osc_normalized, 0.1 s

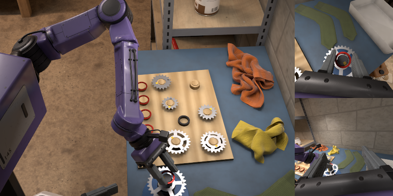R 505 -168 356, 73 68 -7, 69 -72 9, 94. L 562 54 153, 65 -25 -72, -36 -93 0, 43. Base. Camera 673 -536 1210, -18 62 -76, 96 28 0

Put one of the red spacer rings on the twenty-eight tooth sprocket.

[0.000, 0.000, 0.000, 0.000, 0.000, 0.000, -1.00, -0.001, 0.002, -0.012, 0.000, 0.000, 0.000, 0.29, 0.000, 0.000, 0.000]
